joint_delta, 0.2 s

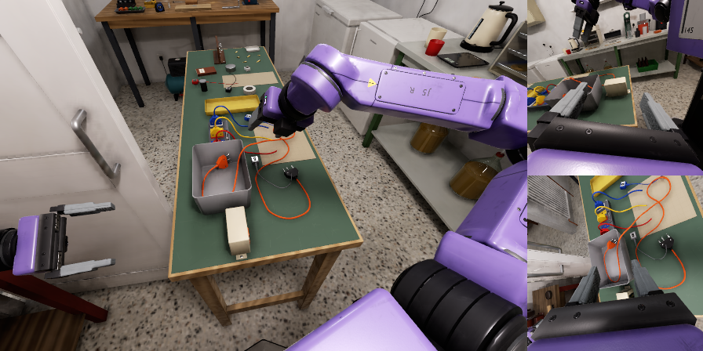R joints 152 70 50 127 67 78 62, 501 -247 272, 63 11 -77, -33 -86 -39, 57. L joints 127 55 32 105 39 -76 60, 447 128 190, -19 -97 -17, -89 24 -40, 94. Torso joints 728. Base. Camera 119 -37 592, 59 -31 -74, -47 -88 0

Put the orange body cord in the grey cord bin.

R457501497440510475633500 B500500500
